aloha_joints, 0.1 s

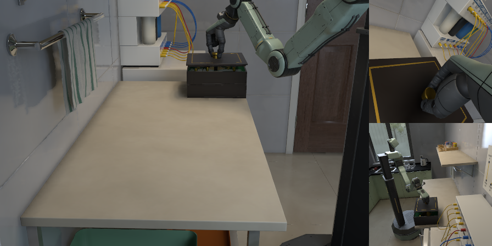R joints 89 41 92 4 -96 -5, 129 -688 973, 0 1 -100, 14 -99 -1, 12, tips 20 33 149, 21 74 150, 9 54 76, -13 52 68. Torso joints 572. Base. Camera 1129 875 1332, -45 -83 -34, -88 48 0
[1.551, 0.707, 1.605, 0.078, -1.679, -0.090, 0.10, 0.020, 0.033, 0.149, 0.021, 0.074, 0.150, 0.009, 0.054, 0.076, -0.013, 0.052, 0.068, 0.572, 0.000, 0.000, 0.000]

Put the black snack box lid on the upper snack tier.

[1.573, 0.738, 1.535, 0.071, -1.632, -0.090, 0.00, 0.021, 0.049, 0.145, 0.023, 0.059, 0.146, 0.009, 0.054, 0.076, -0.013, 0.051, 0.068, 0.572, 0.000, 0.000, 0.000]
